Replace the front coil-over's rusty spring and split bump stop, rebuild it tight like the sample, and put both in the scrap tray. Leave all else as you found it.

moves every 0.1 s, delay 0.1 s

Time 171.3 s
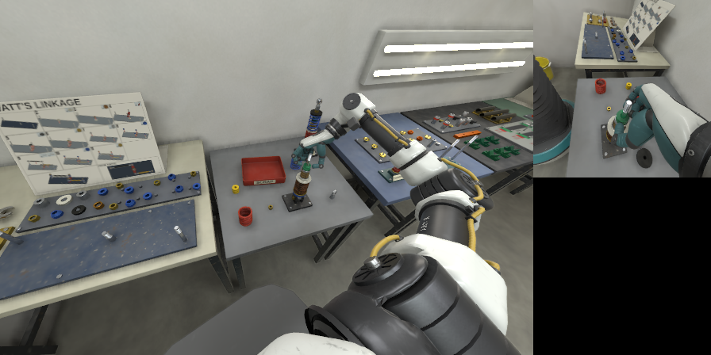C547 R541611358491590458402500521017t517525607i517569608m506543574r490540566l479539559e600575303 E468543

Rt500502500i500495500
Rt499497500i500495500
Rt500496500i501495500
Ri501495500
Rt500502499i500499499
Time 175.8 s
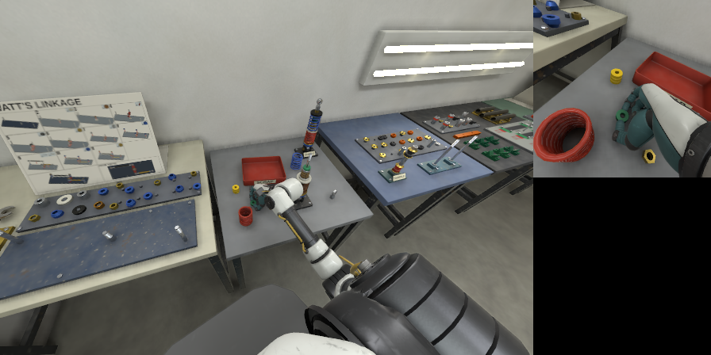C547 R494664355462591483459500591012t518528607i518564608m506545562r490542556l478542551e559634271 E468543

R500490499t499490500i499511499m500499503r500499502l500499501
R501480499t499491500m500499506r500497503l501498505
R502466500t499496499i499506499r500499506l500499503
R503455502t499500499m500500506r500499504l501498505
R504446504m500500506r500500503l500499504
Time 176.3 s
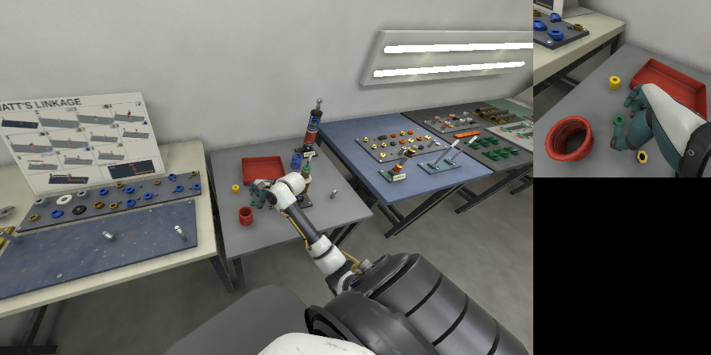C547 R495652355462591483459500591025t517519607i516574607m506544569r490540561l478540555e563632275 E468543

R506444506m500499505r500500502
R508443510r500500502
R510444514r500500502l501500501
R513447520m500500501r500500502l501500501
R517452525500499500500r500500502
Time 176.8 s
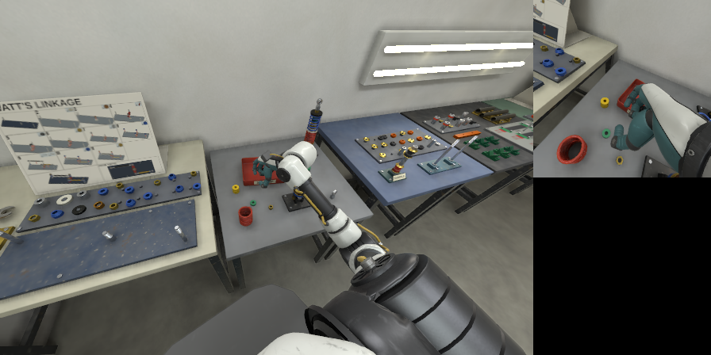C547 R499625362462591483459500591024t516520606i516574607m506543574r490540564l479539559e574619292 E468543

R521459533500496500500
R525468537500492500500
R528474534500487501500
R529477527500483501500
R530478516500482500500
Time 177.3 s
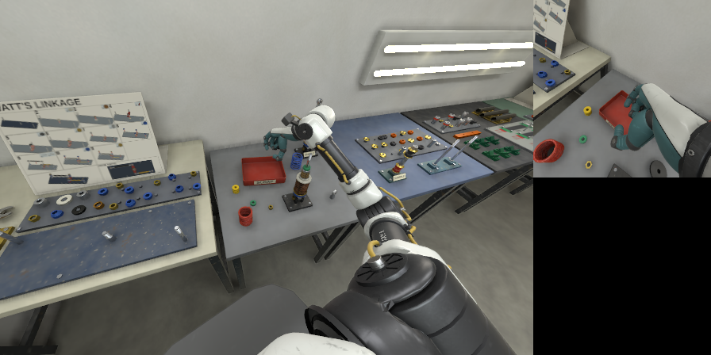C547 R512610378465591476444500583024t516520606i516574607m506543574r490540566l479539559e581600306 E468543

R529479506500481500500
R529481497501481500500
R528483492501481500500
R527485487500481500500
R526486483500481500500
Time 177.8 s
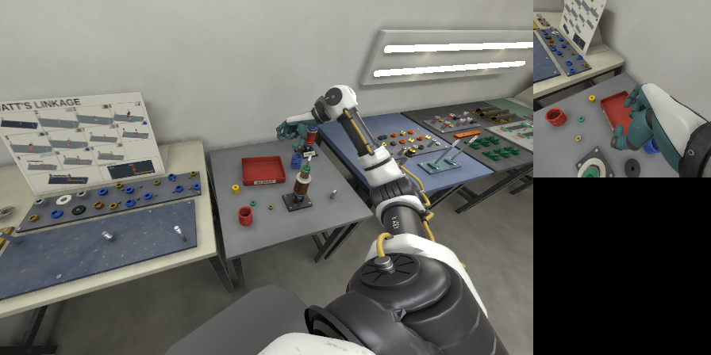C547 R527601377475591467420500560024t516520606i516574607m506543574r490540566l479539559e586588310 E468543

R526489480500481500500
R526494477500482500500
R524505472499481500500
R520516470499482500500
R512525472500485500500
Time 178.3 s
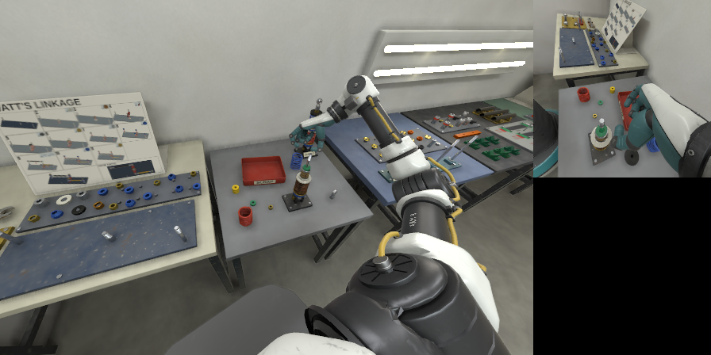C547 R540602365487591460405500532024t516520606i516574607m506543574r490540566l479539559e596578306 E468543

R504528477500489500500
R500524484
R498516490
R499507495
R499502497
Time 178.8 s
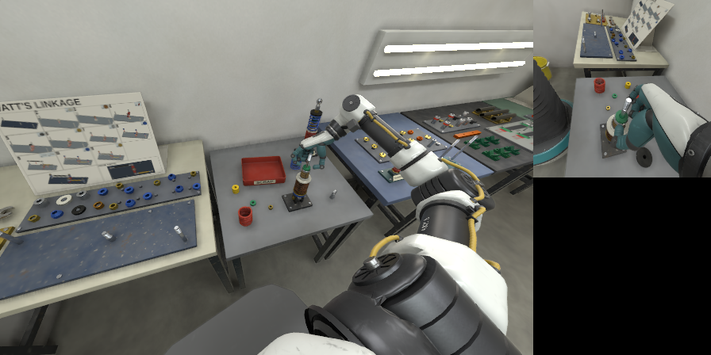C547 R541613358491591459403500522024t516520606i516574607m506543574r490540566l479539559e601575302 E468543

hold
hold
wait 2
R500498499500499500500t501504500i501495500
hold
R499498499t501504500
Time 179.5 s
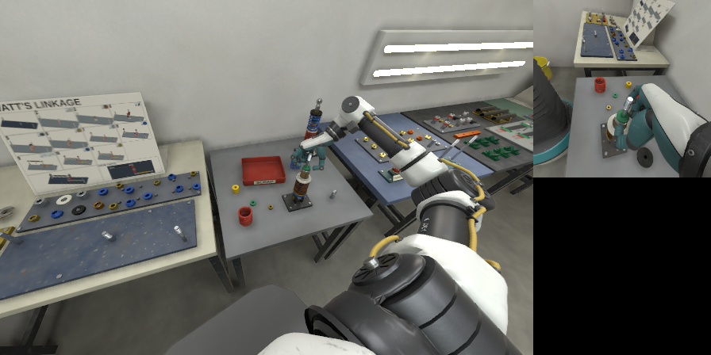C547 R541613358491591459402500522020t517522606i517571607m506543574r490540566l479539559e600576302 E468543

Rt500503500i500496500
Ri500496500
Rt500502500i500496500
Rt500502500i500496500
Rt501503500i501496500
Rt500503500i500496500
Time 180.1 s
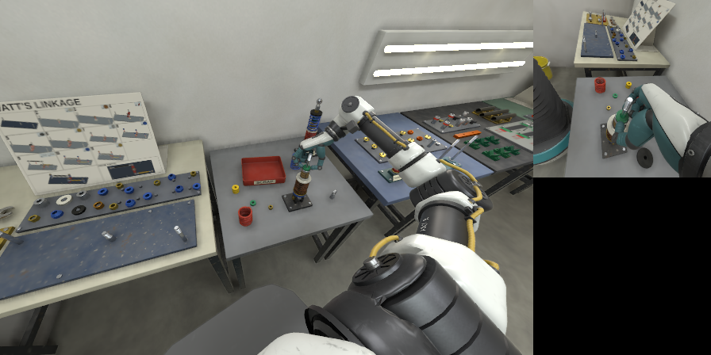C547 R541613358491591459402500522013t517527606i518565607m506543574r490540566l479539559e600576302 E468543

Rt500499500i500500501
Rt500501499i500498499m500500499
Rt500504498i501496498m500500497r500500497l500500498
Rt500506498i501494497
Rm500500497r500500497l501500497
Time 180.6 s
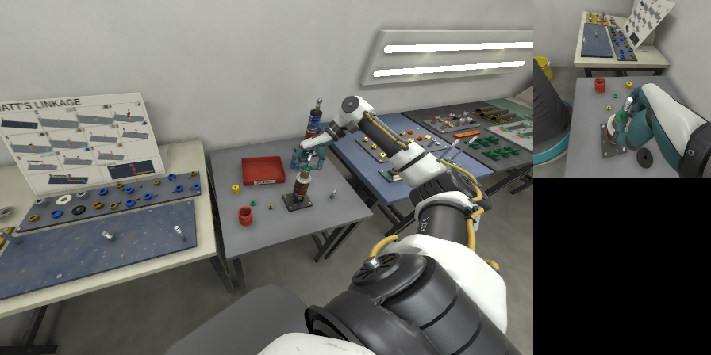C547 R541613358491591459402500522010t517528606i518564607m506543572r490540564l479539558e600576302 E468543

Rt500506498i501493497m500500497r500500497
Rm500500497r500500497l501501498
Rm500500497l500500498
R500494498m500500497r500500497l500500498
R500487498
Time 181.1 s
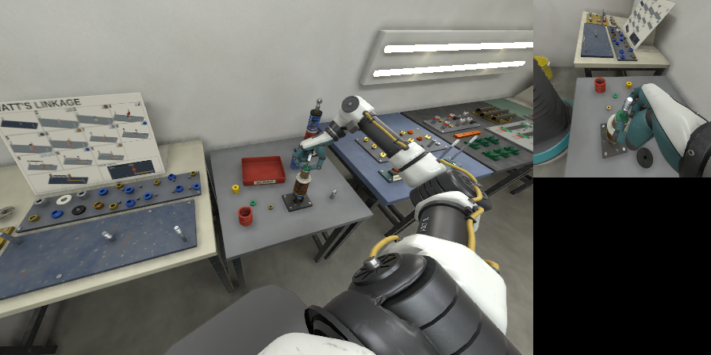C547 R541613358491591459402500522010t517529607i518564608m506544568r490540560l479540555e600576302 E468543

R500476498m500500497r500501497l500501498
R499466498
R499460499
R500459499m500501498r500501499l500501498
R503458499500499500500
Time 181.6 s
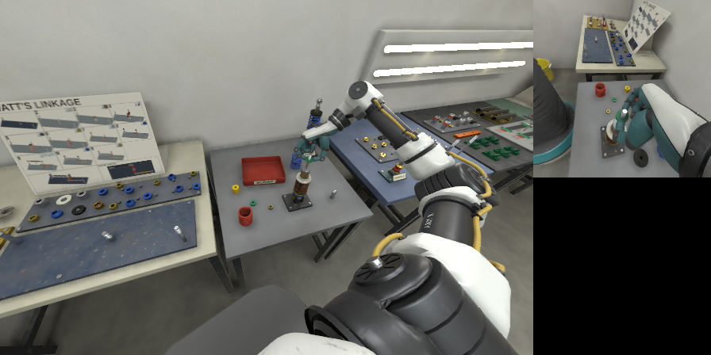C547 R541599359491591459402500522010t517529607i518564608m506544565r490540557l479541553e600571304 E468543

R510456499500497500500
R520472501500495500500m500501499r499501499
R529503502500493500500
R534530501499492500500
R534542498499492500500
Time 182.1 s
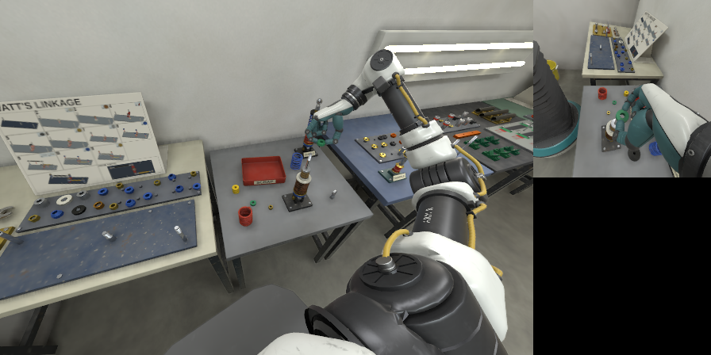C547 R550590360494591459401500514011t517529607i518564608m506545563r490542556l478541551e599570306 E468543

R530545494500491500500
R526545489501490499500
R523545483501490499500
R521544478500490499500
R518545474500490500500
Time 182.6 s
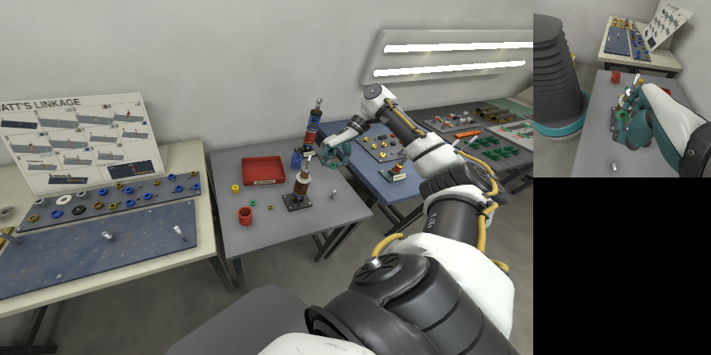C547 R565613355501591458400500498011t517529607i518564608m506545563r490542556l478541551e603568301 E468543

R514546473500490500500
R511547475501491500500
R509549479501492500500
R507551483500492500500
R505553487500493500500
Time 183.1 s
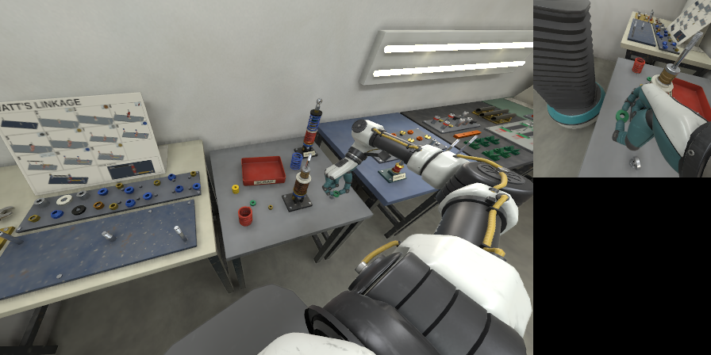C547 R572638344507591459402500483011t517529607i518564608m506545563r490542556l478541551e605574297 E468543

R502550491500494500500
R501545495501496499500
R499535497501497499500
R499523498
R499512499
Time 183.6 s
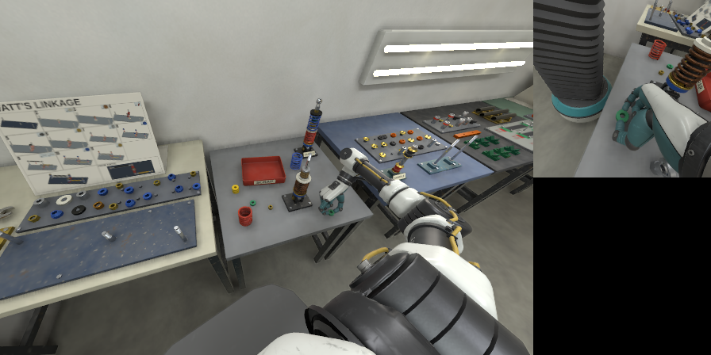C547 R573661341511591459403500475011t517529607i518564608m506545563r490542556l478541551e596596295 E468543

R500504499500500500500
hold
R500498499
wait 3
R499498499
hold
hold
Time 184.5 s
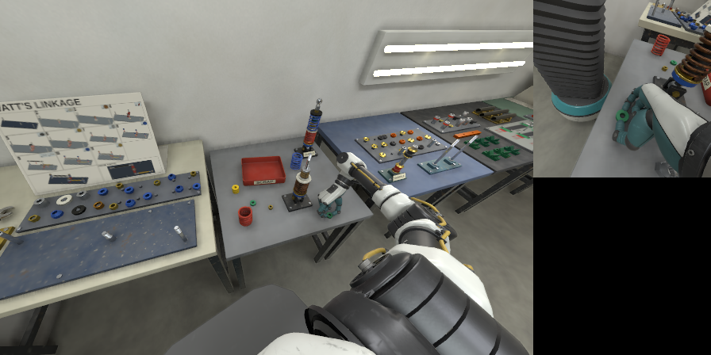C547 R573663342511591459403500475011t517529607i518564608m506545563r490542556l478541551e595597295 E468543

hold
Rt500503499i501496499r500501500
R499497499500501500500t500501500i500499500r500500499
Rt500498500i500502500r500499500
R499497499t499495501i499504499r500499500
R499491501t499489500i499511499m500499503r500499502l500499501
R498483505500501500500t498489501i498511499m500499506r500499503l501497503
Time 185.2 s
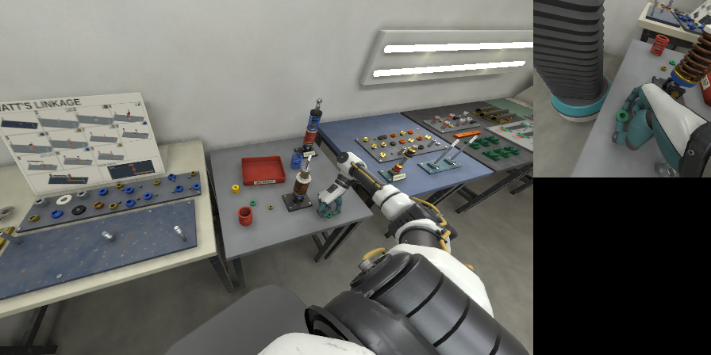C547 R572662342510591459403500475018t517524607i517568608m506545563r490541556l478541551e595597295 E468543

R496471513500505500500t499493500i499508500r500499507l501498505
R494462518500509500500t500498499m500500506
R493456524500513499500m500500506
R492455526500516500500m500499505r500500502l500501503
R491457527500518500500t500501500r500500502
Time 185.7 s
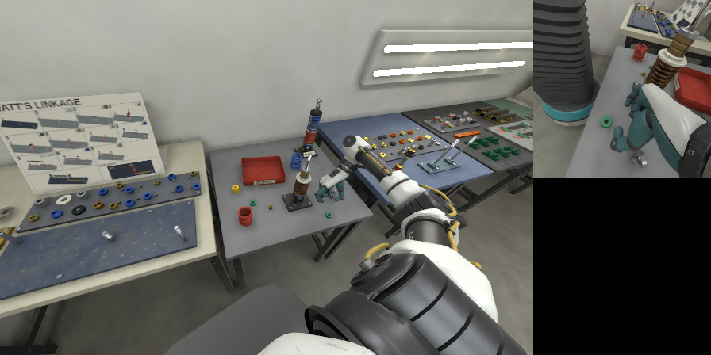C547 R569645352504591458400500492028t516517606i516576607m506544573r490540563l479539556e597588300 E468543

R490457526500519500500r500500502l500500502
R487456525500518500500m500500501r500500502l500500501
R484453522501516500500
R479452518501511500500l500500501
R474452513500506500500
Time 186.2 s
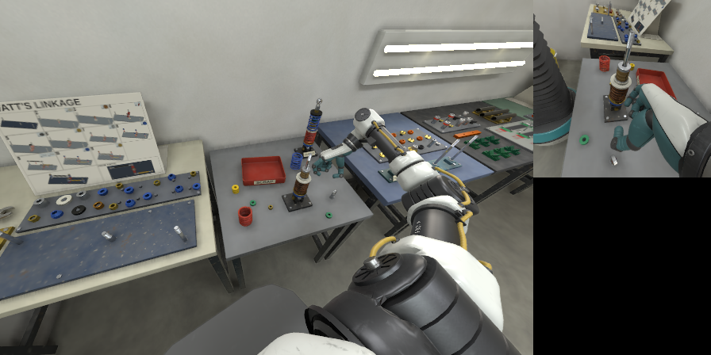C547 R562623365492591459402500520027t516518607i516576607m506543574r490540566l478540559e598579303 E468543

R469452507
R466456501500501500500
R463470492
R462488484
R473508480
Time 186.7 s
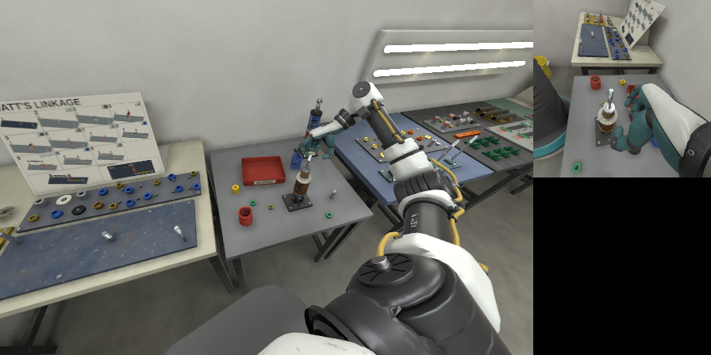C547 R545606364491591459402501522027t516518607i516576607m506543574r490540566l478540559e595580306 E468543

R485520481
R494522485
R497516490
R499507495
hold
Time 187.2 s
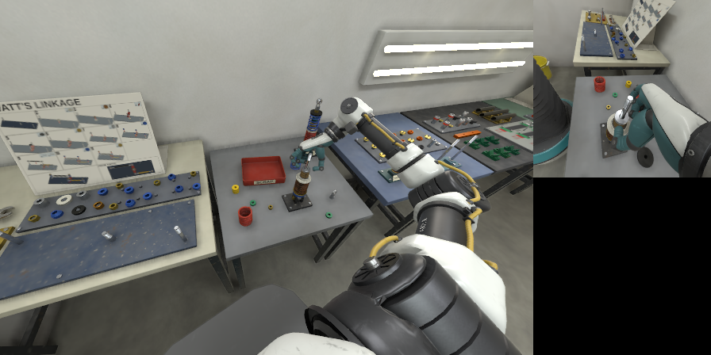C547 R541615358491591459402500522027t516518607i516576607m506543574r490540566l478540559e600577302 E468543

hold
R500499499
hold
Rt501505500i501495500
R499498499500499500500
hold
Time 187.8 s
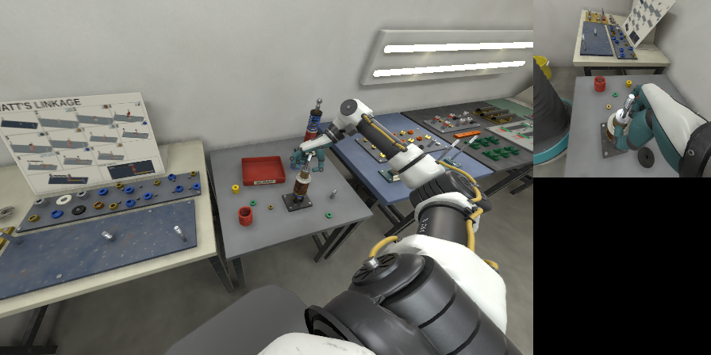C547 R541615358491591459402500522022t517521607i517573607m506543574r490540566l478540559e600577302 E468543

Ri500495500
R500498498i500495500
Rt499498500i500495500
Rt499496499i500495500
Rt499496500i500495500
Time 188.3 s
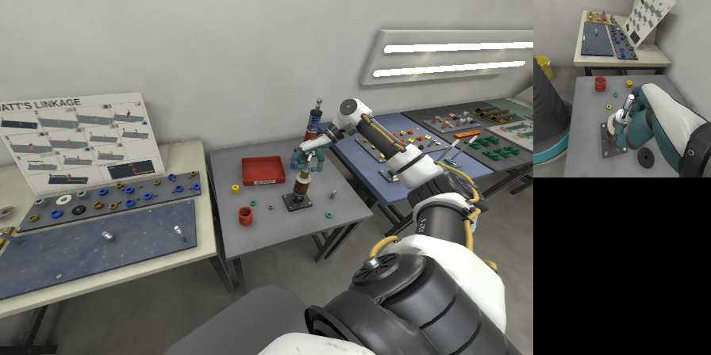C547 R541615358491591459402500521018t516522607i517566608m506543574r490540566l478540559e600577302 E468543

Rt500497500i501495500
Rt500501500i500500499
Rt500504499i500499498m500500498r500501499l501500499
Rt501507499i501497498m500500497r500500497l501500497
Rt501506499i501496498m500500497
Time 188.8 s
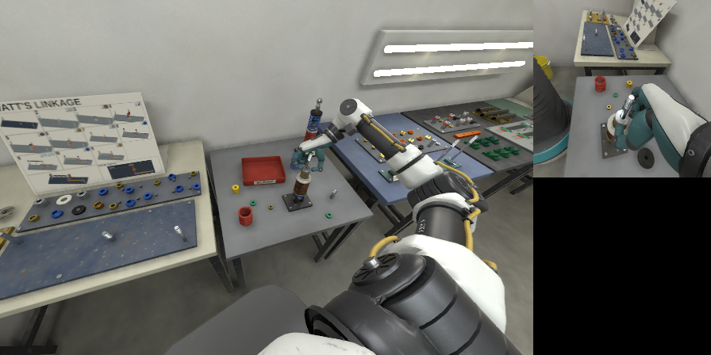C547 R541615358491591458402500521016t516523606i518564607m506543573r490540565l479540558e600578302 E468543

Rt501506499i501494498m500500497r500500497
Ri501493498m500500497r500500497l501500498
R500497498t500505499m500500497l501501498
R500490498m500500497r500500497l500501498
R500482498i501492497m500500497r500500497l500500498
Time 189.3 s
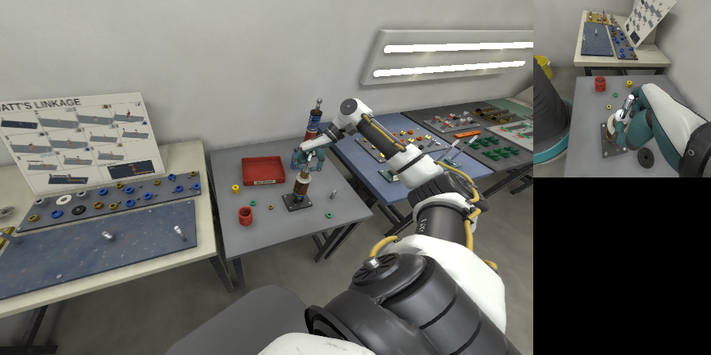C547 R541614358491591458402500521013t517526607i518565608m506544568r490540561l479540555e600577302 E468543

R500470498m500500497l500500498
R500462498m500500497r500501497l500501498
R499457498
R500458500m500501498l500501498
R504457504500503500500
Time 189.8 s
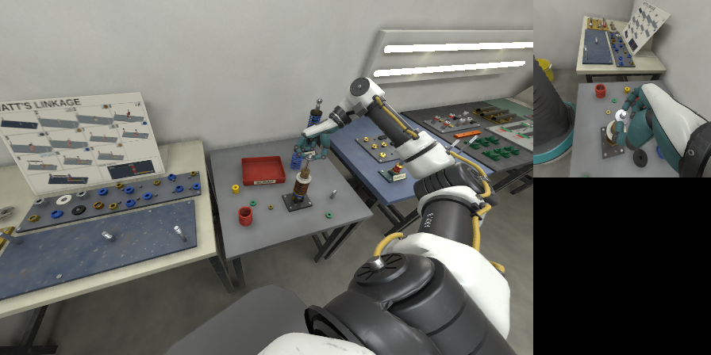C547 R541597358491591459402500521013t517527607i517565608m506544564r490541557l478541552e599572304 E468543

R509461511500507500500m500501498r500501499
R517485522500512500500
R523512530500515500500
R525527533500518500500t499503497r499502499
R523529530500518500500
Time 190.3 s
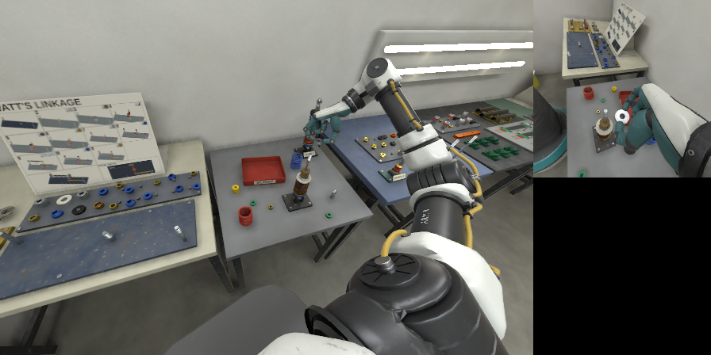C547 R549593370482590461409500541013t517526607i517565608m506545562r490542556l478542551e597573306 E468543

R521528527501519500500
R520528525501519499500
R519527523501519499500
R518527522500519500500
R516528520500519500500
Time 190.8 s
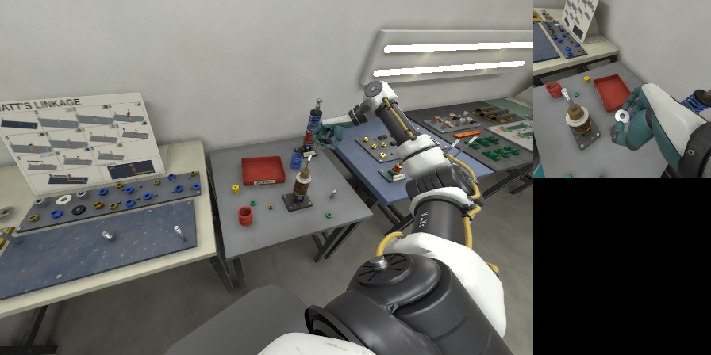C547 R559608384471590469427500568013t517527607i517565608m506545562r490543556l478542551e598575305 E468543

R515529518501519499500
R514531516501518499500
R513531515501518499500
R511535513501519500500
R511537512501519500500
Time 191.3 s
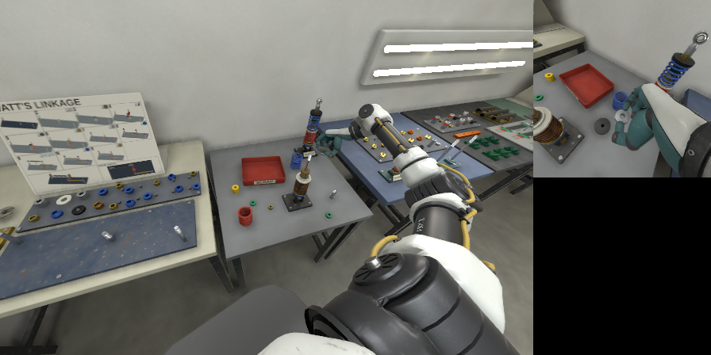C547 R566625394463591480453500588013t517527607i517565608m506545562r490543556l478542551e599579302 E468543

R509541510500519500500
R507544509500519500500
R506548507500518499500
R505550505501516499500
R502549502501513499500
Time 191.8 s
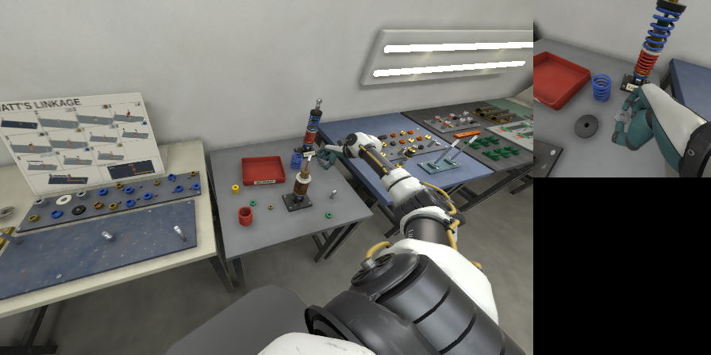C547 R570648399458591492482501598013t517527607i517565608m506545562r490543556l478542551e595592299 E468543

R501543500501509500500
R500529499
R500519499t498502498
R499508499t498500499i501494498m500500501
Rt498499499i501495498m500500502r500499502l500500501
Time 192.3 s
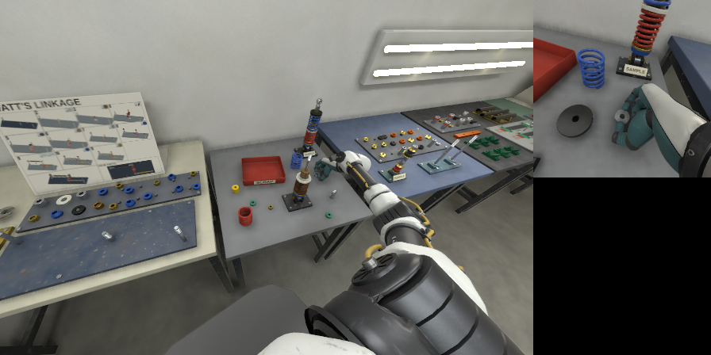C547 R570663400458591496490500599014t517526607i517564608m506545562r490543556l478542551e588601299 E468543

Rt499500499i501495498m500500503l501499502
Rt499502499i501494497
Rm500500501
Rt500501500i501497499m500500499l500501500
Rt500499500i500499500r500500499
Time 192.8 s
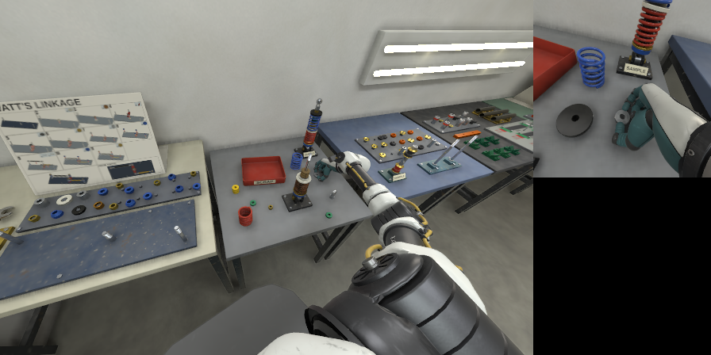C547 R570663400458591496490500599014t516525607i518564608m506545565r490542558l479541553e588601299 E468543

R499498498500499500500t500497500i500502500
Rt499495501i499504500l500500499
R500496498t497491501i498513499m500499503r500500502l500499501
R502492499t497490501m500499506r500498503l501498503
R504487499t497491501i499508500m500500506r500499506l500499503
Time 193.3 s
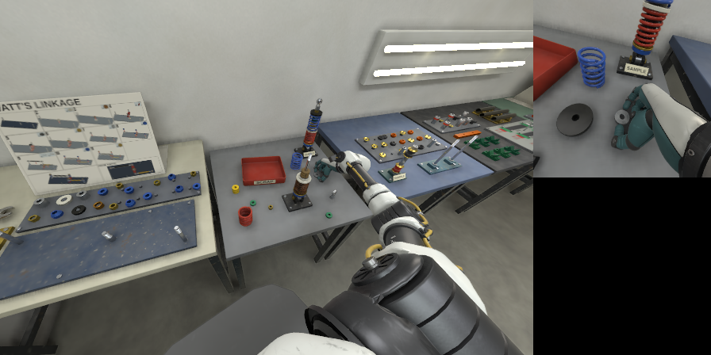C547 R571663400458591495489500599027t514517607i516574607m506544567r490542559l478541553e588601299 E468543

R507481499t501498499i500502500m500500506l501498503
R508480499t502503499m500500504r500500504l501498503
R506483499i500499500m500500503l501499503
R503489499t501503499m500500502r500500502
Rr500500502
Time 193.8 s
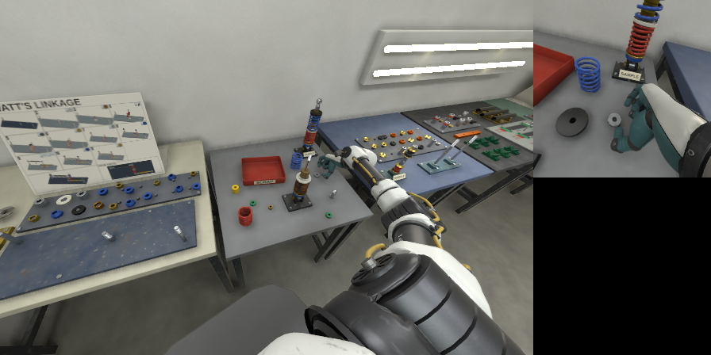C547 R574656400458591495489500599028t516517607i516576607m506544573r490541564l479539558e592596299 E468543

Rl500500501
Rl500500501
Rl500500501
hold
Rt501498504i499503506
Rt502492512i498512514
Rt502482517i499523516
Rt496474513i500525510
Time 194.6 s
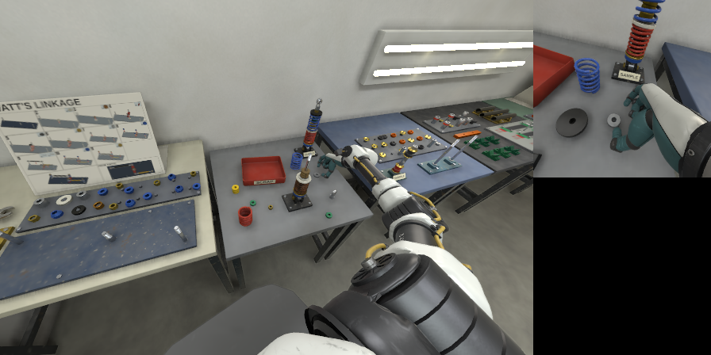C547 R574656400458591495489500599041t518510618i514589621m506544574r490540566l478539559e592596299 E468543

Rt498478506
Rt499488500i501507499
Rt501496499
hold
hold
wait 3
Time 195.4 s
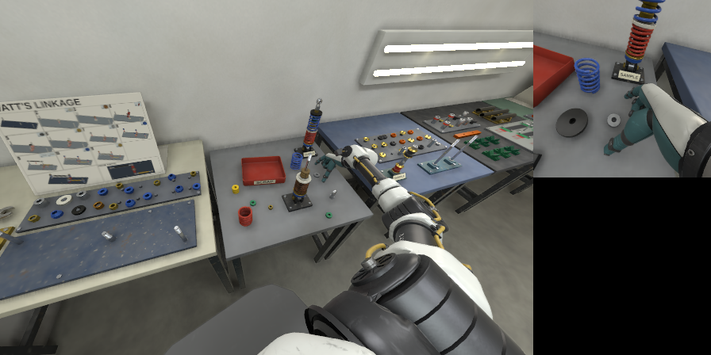C547 R574656400458591495489500599072t516488623i515606623m506544574r490540566l478539559e592596299 E468543

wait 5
R497491494t500506501i500488502
R492484490500499500500t500511501i500481502
R487475483500494499500t500512501
R482469479500488500500t500513500i500487500
R480467478500483500500t499512500i500488500
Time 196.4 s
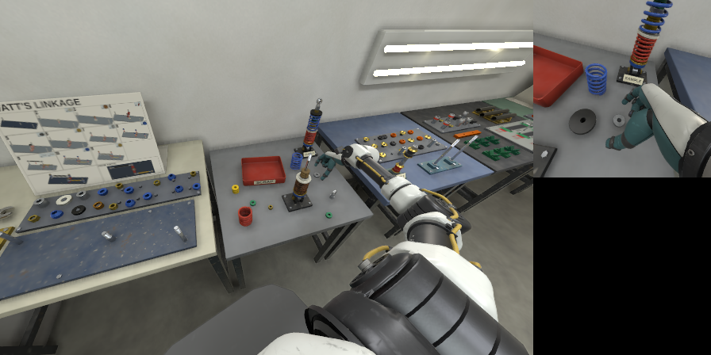C547 R569648395459591492481500598049t516501625i515586625m506544574r490541566l478539559e601587296 E468543

R481469479500482500500t499512500i500495500
R482471481500481500500t500512500i500495500
R484472482499481501500t500502500i500497500
R485473483499480501500t500504500i500491500m500500498r500500498l501501499
R486474484500481500500t500502500i500498500m500500501r500499500l500500501
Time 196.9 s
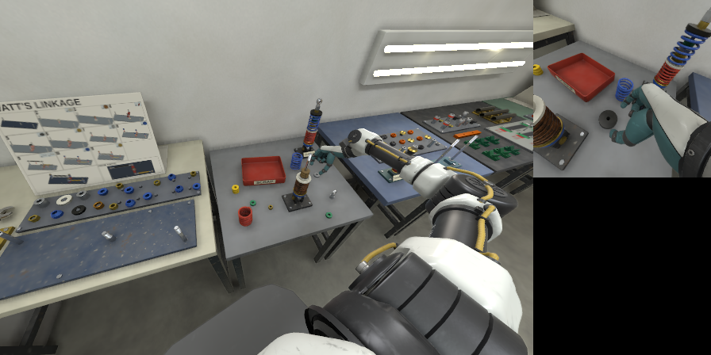C547 R561634386464591479451500587032t515513625i515576625m506544574r490541566l479539559e604573298 E468543

R486476484500481500500t500504500i500497500m500499500l501500500
R486476484500481500500i500503500m500500501r500500501l500500501
R486477484500481501500
R486477485500481501500
R486477484500482500500
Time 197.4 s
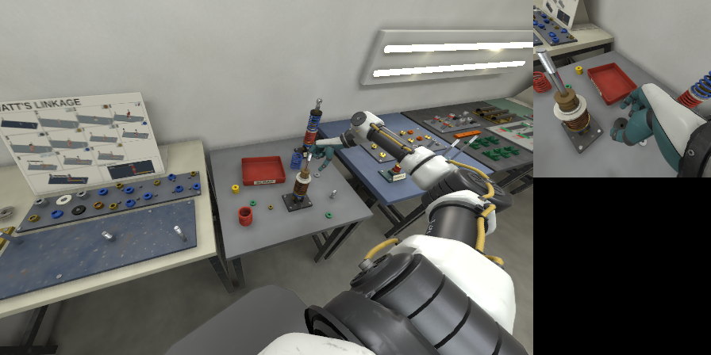C547 R554623378472591469425500566028t515517625i515576625m506544574r490540566l479539560e602574300 E468543

R485476484500482500500
R485474483500481500500
R483474482499481500500
R482474479500481500500
R480477476500482500500
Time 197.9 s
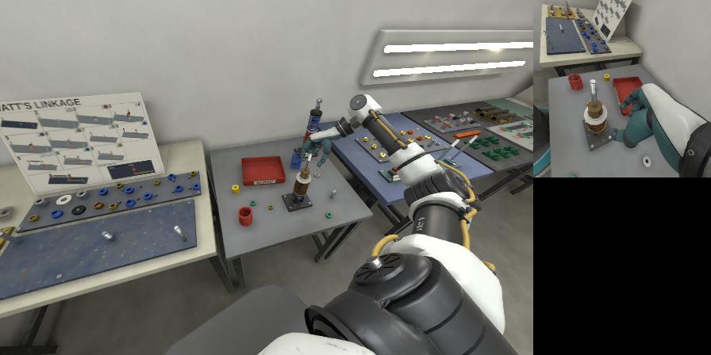C547 R547612370484591462408500539028t515517625i515577625m506544574r490540566l479539560e597579304 E468543

R482492474500484500500
R486509475499488500500
R492517480499493500500
R497514488
R499507495
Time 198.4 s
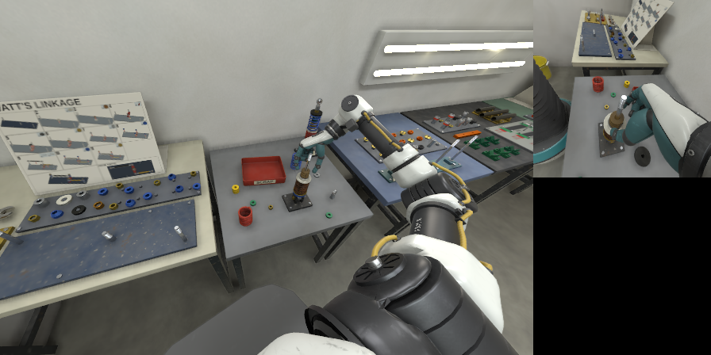C547 R542614360491591459402500522028t515517625i515577625m506544574r490540566l479539560e598579303 E468543

R499502497
hold
hold
hold
Rt500505500i500495500
R500498499500499500500
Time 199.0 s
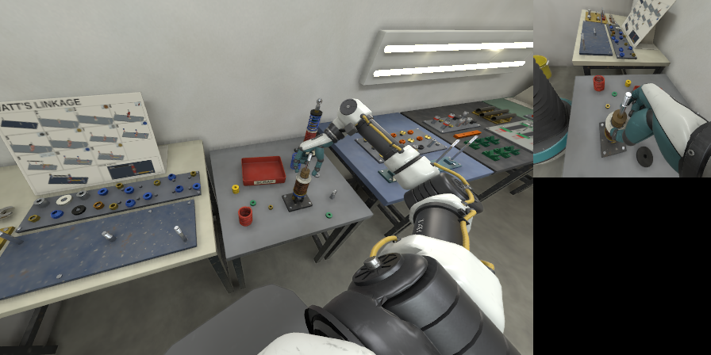C547 R541615360491591459402500522027t515518625i515576625m506544574r490540566l479539560e599579303 E468543

Rt500505500i500495500
Rt500505500i500495500
Rt500504500i500495500
Rt500505500i500495500
Rt500505500i500495500
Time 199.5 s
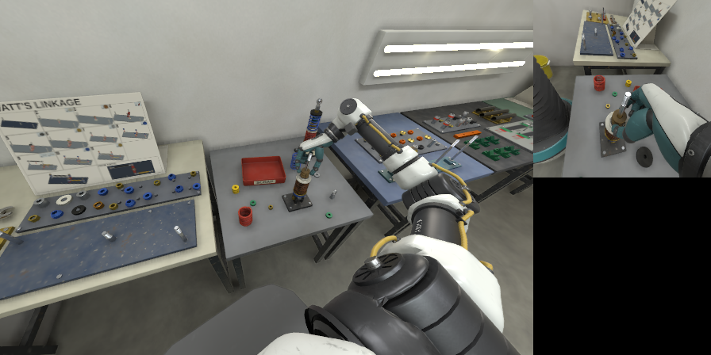C547 R541615360491591459402500521016t515525625i516568626m506544574r490540566l479539560e598580303 E468543

Rt500505500i500495500
Rt500501499i500498499
Rt500511497i501489497m500500499r500500499l500500499
Rt502522493i503479493m500500497r500500497l501500497
Rt503528490i504473489
Rm500500497r500500497
Rt503528489i505473489m500500497r500500497l501500497
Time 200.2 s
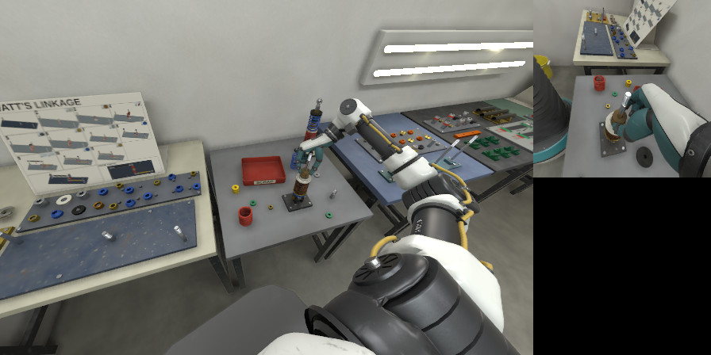C547 R541615360491591458402500521011t515528624i515565625m507544572r490540563l479539557e598580303 E468543

Rt503528490m500500497
R499493499m500500497r500500497
R499485499m500500497r500500497l500500498
R499473499
R500461498m500500497r500501497l500501498
